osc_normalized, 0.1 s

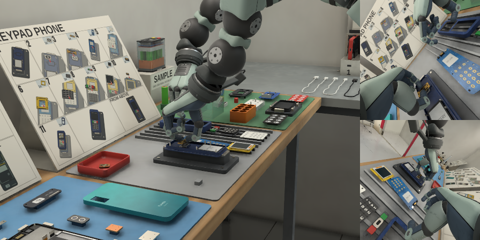R 531 -74 54, -10 0 -99, -1 100 0, 35, tips 13 7 93, 13 72 94, 5 36 62, -8 33 55. L 481 65 37, -1 1 -100, -100 -3 1, 2, tips 15 -27 90, 15 -48 92, 5 -37 55, -8 -35 49. Base. Camera 62 909 354, 43 -86 -28, -90 -44 -2

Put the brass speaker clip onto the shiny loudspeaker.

[0.000, 0.000, 0.000, 0.000, 0.000, 0.000, 0.13, 0.000, 0.000, 0.000, 0.000, 0.000, 0.000, 0.000, 0.000, 0.000, 0.000, 0.000, 0.000, 0.003, 0.002, -0.003, 0.000, 0.003, 0.013, 1.00, 0.000, 0.000, 0.000, 0.000, 0.000, 0.000, 0.000, 0.000, 0.000, 0.000, 0.000, 0.000, 0.000, 0.000, 0.000]
